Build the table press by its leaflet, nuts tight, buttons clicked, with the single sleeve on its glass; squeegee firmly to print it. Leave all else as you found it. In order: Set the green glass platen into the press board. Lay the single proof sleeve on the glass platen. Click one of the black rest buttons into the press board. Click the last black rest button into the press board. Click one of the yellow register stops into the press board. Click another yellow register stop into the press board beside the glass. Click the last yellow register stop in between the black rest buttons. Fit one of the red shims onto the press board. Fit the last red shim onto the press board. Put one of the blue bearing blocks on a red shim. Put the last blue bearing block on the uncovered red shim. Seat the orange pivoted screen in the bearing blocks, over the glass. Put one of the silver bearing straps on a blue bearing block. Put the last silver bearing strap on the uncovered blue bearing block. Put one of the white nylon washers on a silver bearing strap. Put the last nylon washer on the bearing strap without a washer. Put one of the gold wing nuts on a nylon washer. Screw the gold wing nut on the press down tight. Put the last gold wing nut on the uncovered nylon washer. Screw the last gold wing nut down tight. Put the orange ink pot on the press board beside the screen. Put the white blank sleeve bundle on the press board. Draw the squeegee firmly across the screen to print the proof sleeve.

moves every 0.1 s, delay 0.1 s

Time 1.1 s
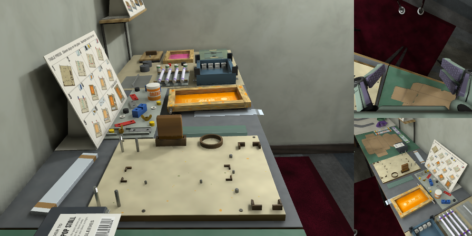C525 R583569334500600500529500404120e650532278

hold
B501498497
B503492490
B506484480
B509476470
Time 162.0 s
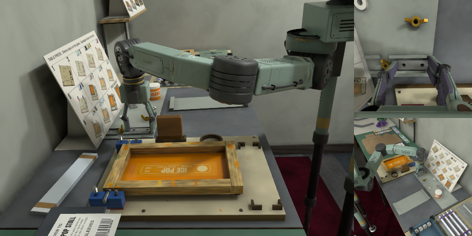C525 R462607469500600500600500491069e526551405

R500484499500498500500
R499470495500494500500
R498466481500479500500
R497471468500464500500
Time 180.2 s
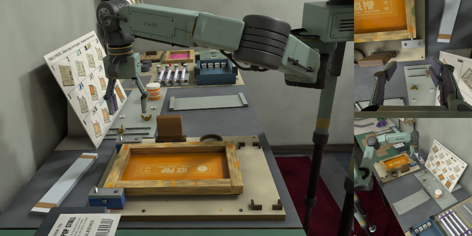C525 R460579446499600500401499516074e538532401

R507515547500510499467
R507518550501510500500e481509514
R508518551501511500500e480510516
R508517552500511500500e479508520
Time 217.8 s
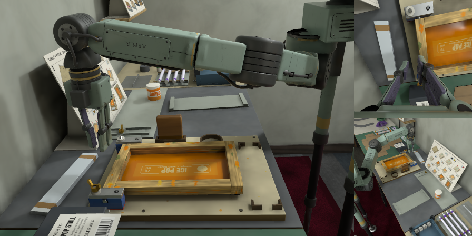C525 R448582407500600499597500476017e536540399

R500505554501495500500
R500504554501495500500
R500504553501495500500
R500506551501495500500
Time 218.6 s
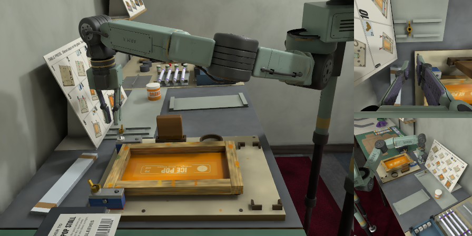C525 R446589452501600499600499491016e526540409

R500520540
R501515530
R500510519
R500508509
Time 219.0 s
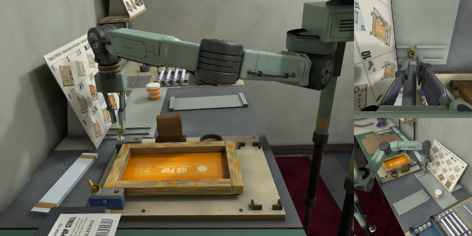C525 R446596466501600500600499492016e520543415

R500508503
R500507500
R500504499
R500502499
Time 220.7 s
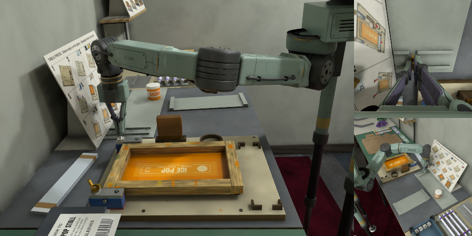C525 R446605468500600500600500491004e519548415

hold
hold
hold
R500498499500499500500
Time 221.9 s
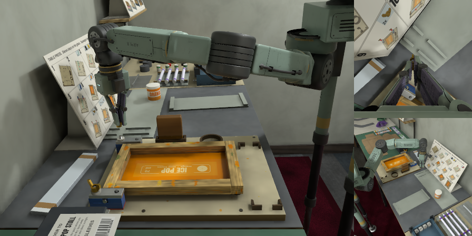C525 R449593457500600500575500567003e525539410

R505487479500456499500
R505487479500456500500e512494490
R506486479500456500500e511499489
R506488478500457500500e511496491
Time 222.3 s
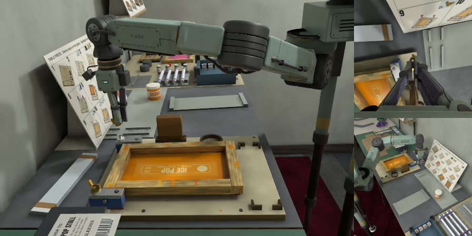C525 R451587448500600500518500598003e531534406

R505493477499457499500
R505497478500462500500e511497491
R505500480500477500500e508508488
R504502483500491500500e506509489
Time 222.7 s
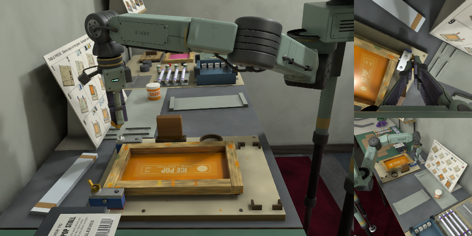C525 R454585438500600500461500592003e536533403

R502505491e503506494
R501507497
R500506500
R500504500
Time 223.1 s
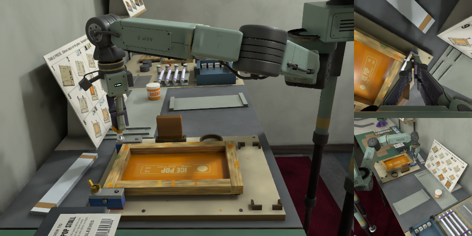C525 R455586435500600500458500591003e538536399

R500502500500499500500
R500501500
hold
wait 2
R500503500
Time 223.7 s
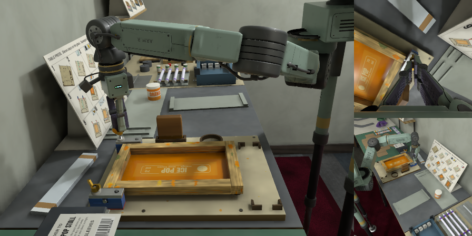C525 R455588435500600500457500590003e538536399

R500506499
R500507499
R500505500500504500500
R501503499500525500500
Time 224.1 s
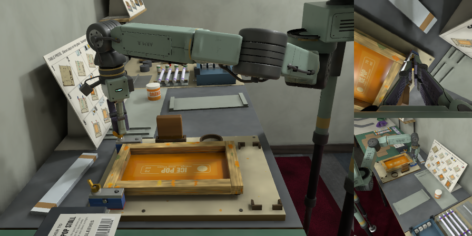C525 R455590435500600500458500591003e538537399

R501503497500547500500
R500503496500558500500
R499503496500561500500
R498503497500560500500
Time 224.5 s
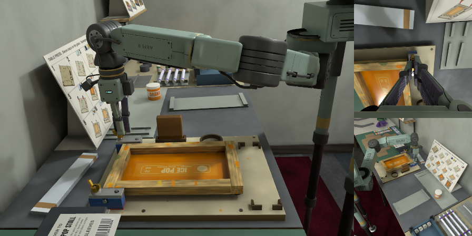C525 R455590434500600500523500597003e537540398

R498503497500561500500
R497503498500561500500
R497503498500561500500
R496503499500561500500
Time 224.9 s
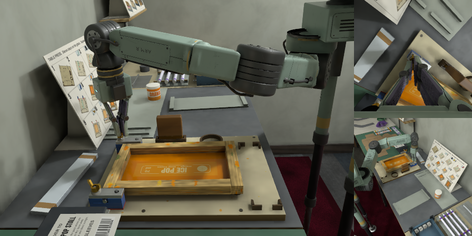C525 R454590433500600500585500553003e536544397

R496503500500556500500
R498503500500535500500
hold
R500503500500503500500
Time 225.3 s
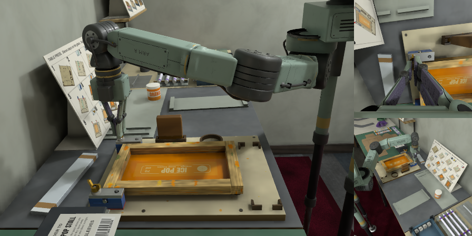C525 R453590432500600500598500480003e534547398

hold
hold
R500503500500500500532
hold
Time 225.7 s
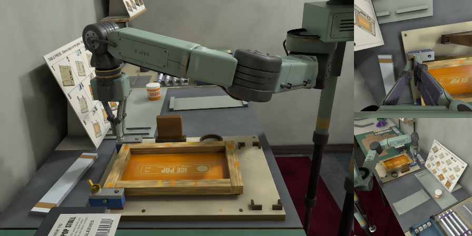C525 R453590432500600500598500479003e534547398

hold
hold
hold
hold
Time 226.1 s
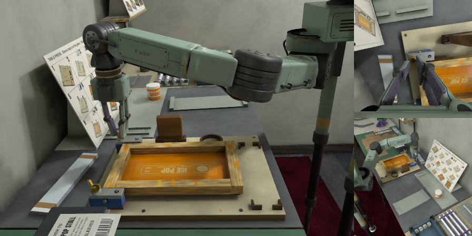C525 R453590432500600500598500479028e535547397

hold
hold
R501499502500497500500
R504500513500480500500
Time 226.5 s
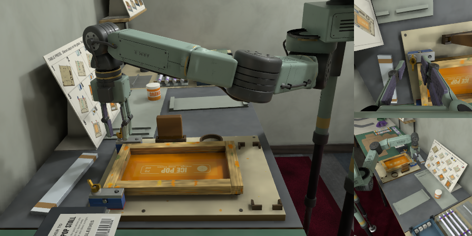C525 R453591432500600500598500480038e535547397

R508500525500461500500
R510500526500452500500
R509500520500452500500
R507501513500451500500
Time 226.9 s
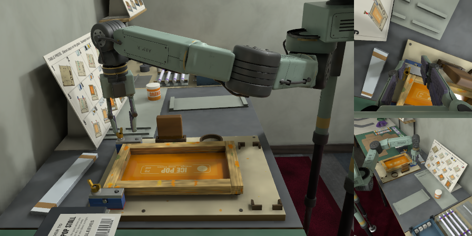C525 R456591441500600499594500534038e534545398

R506500510501451500500
R506500504501455500500
R507500498501461499500
R509500491500476499500
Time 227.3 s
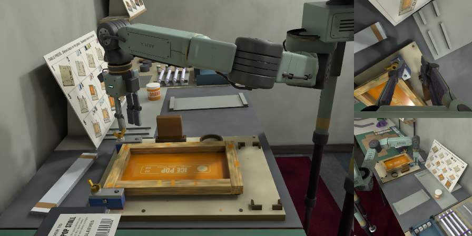C525 R459591445500600500551500586038e535541399

R509500484500489500500
R502500480500496500500
R494500480500498500500
R486501485500499500500
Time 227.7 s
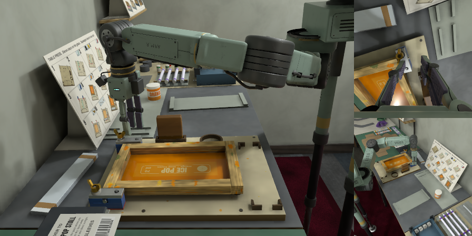C525 R461591438500600500536500593037e540540396

R480501492500498500500
R478500501500498500500
R479500509500498500500
R485501515
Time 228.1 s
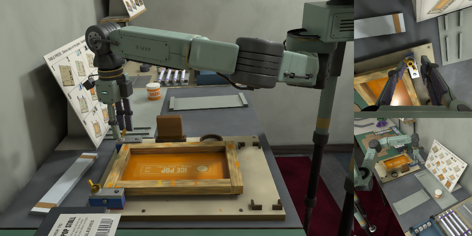C525 R453591436501600501533499594038e536541399

R492501520499499501500
R502500521500498501500
R510500519
R516500512500498500500
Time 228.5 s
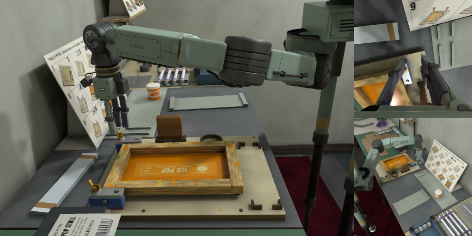C525 R451591443500600500531500595038e531541403

R520500503500498500500
R520499494500498500500
R517499489501498499500
R510500483501498499500
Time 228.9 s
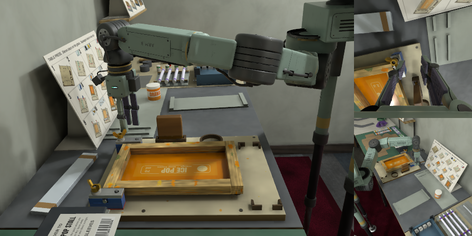C525 R459591444500600500529500596038e536539399

R501501479500498500500
R492501481500498500500
R485501485500498499500
R480500493499498499500
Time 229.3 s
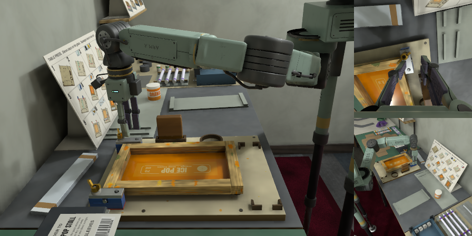C525 R459591437500600501526499597037e539540396

R477500501499498501500
R480501511500498501500
R484501516500498501500
R493500519500498501500
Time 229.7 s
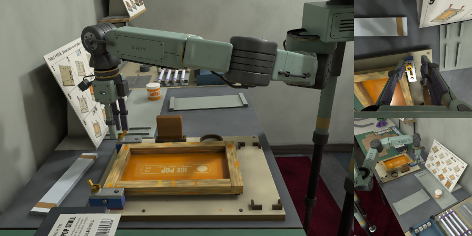C525 R451591438501600500522499597038e533541401

R502500520500498501500
R511500517
R518500511500499500500
R521500502500498500500
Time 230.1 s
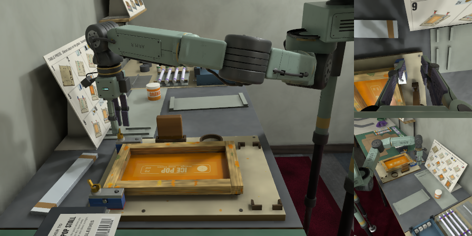C525 R451591445500600500520500598038e531540403

R520500496500498499500
R515500488500498499500
R508500482501498500500
R500500479501497500500
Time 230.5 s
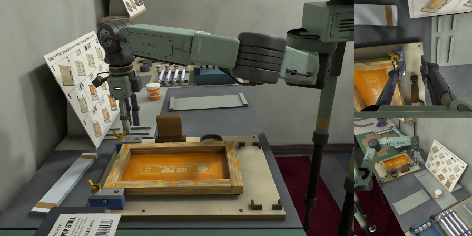C525 R459591443500600500518500598038e537539399

R493500481
R485500486499498499500
R480501494499498500500
R476500503500498501500
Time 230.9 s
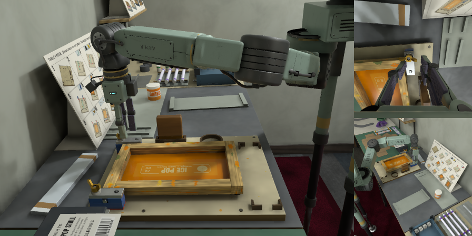C525 R456591436501600500514500599037e538540397

R479501509500498500500
R486501516500498500500
R495500520499498501500
R505500520
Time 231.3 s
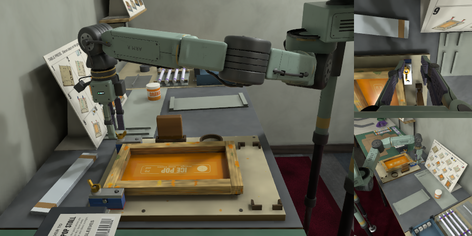C525 R449592440501600500511500599038e531541403

R512500518500499501500
R517500511501498500500e508501492
R519499502501498500500
R519500494501498499500
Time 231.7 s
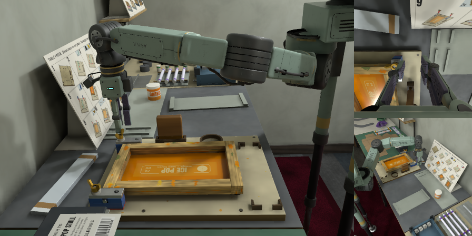C525 R453592446500600500509500600038e532540403

R517500487500498499500
R508500481500498500500
R500500479500498500500
R490500482500497500500
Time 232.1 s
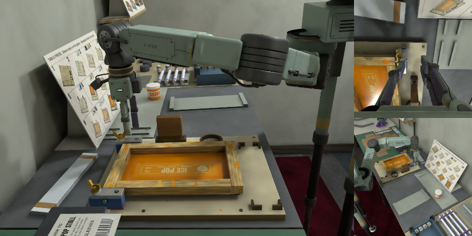C525 R459592441500600500507500600037e538539398

R485501486
R488501493
R493500498500500500500
hold
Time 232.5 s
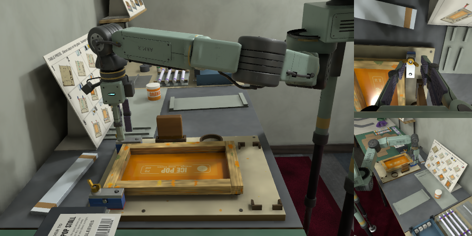C525 R455592435500600500504500600038e537540398

hold
R499500498
R499500496500500500490
hold
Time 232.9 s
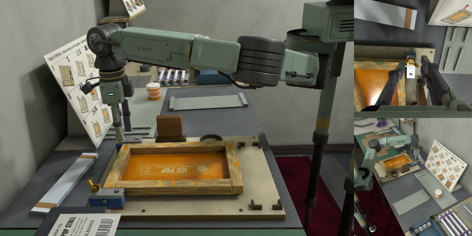C525 R455592435500600500504500600038e537540398

hold
R500500500
hold
hold
R499500499500504500500
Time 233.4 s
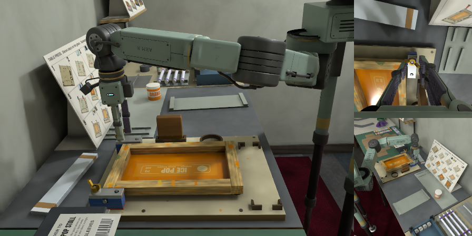C525 R455592434501600500504499600028e537540398

R500500498500524500500
R500500497500545501500
R499500496500557501500
R497500497500558500500
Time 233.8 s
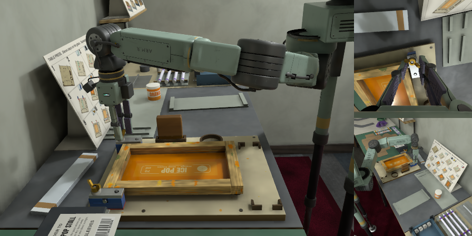C525 R455592434501600500537499593028e537542397

R497500499500558500500
R496500499500559501500
R496500500500558501500
R496500501500557500500
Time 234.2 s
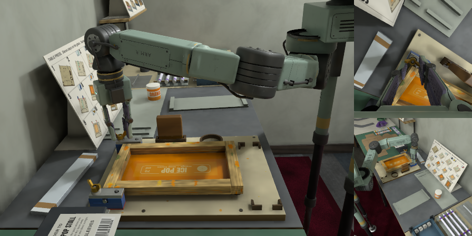C525 R454592432501600500594499534028e536546397

R497500501500550500500
R497500502500542501500
R498500502500539501500
R498500503500536500500
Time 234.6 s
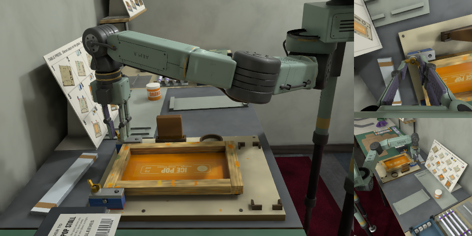C525 R453592432500600500593499464028e534548398

R498500502501525500500
R499500502
R499500502500506500500
hold
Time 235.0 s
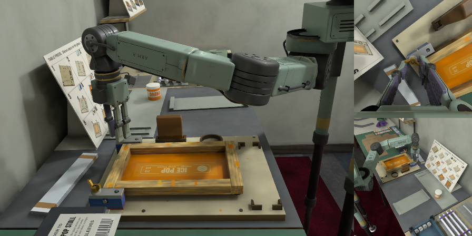C525 R452592433500600500579499439028e533549398

R500500502500505500515
R500500502501501500500
R500499502501498500500e500494501
R500492502500499500500e503485502
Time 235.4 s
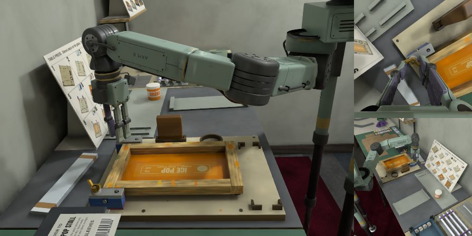C525 R452592433500600500580500440035e534549398

R500483500e502482504
R500472501
R501468506
R505480525
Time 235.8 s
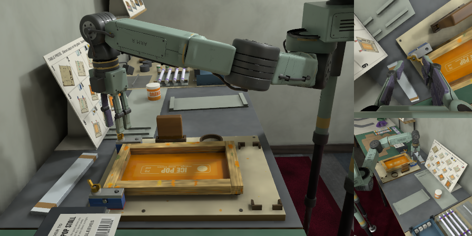C525 R452583434500600499580500440044e534542400

R508494544500500500525
R509503554
R510504555500499500500
R510505555
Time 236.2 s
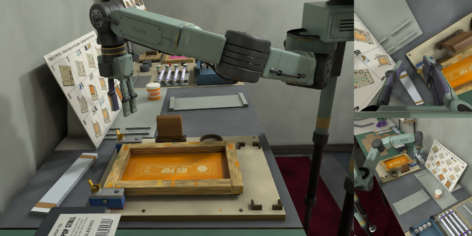C525 R455580452500600499580499440051e530539404

R510505555
R509505554
R509504555
R510504556501499500500
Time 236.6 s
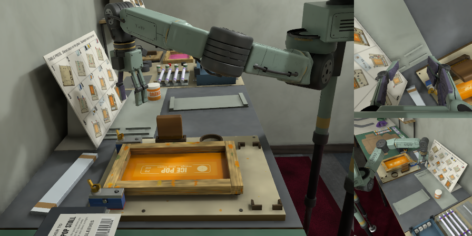C525 R459582476500600499581499441069e523538413

R510504554
R510504555
R510505555
R509504554
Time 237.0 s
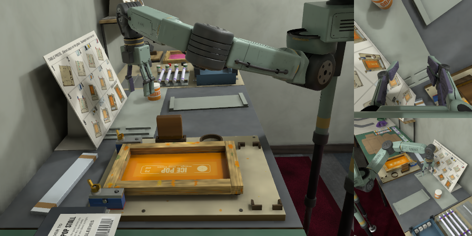C525 R462584500500600499581499442069e515537426

R509504554
R510504555
R510504554500499500500
R509504552
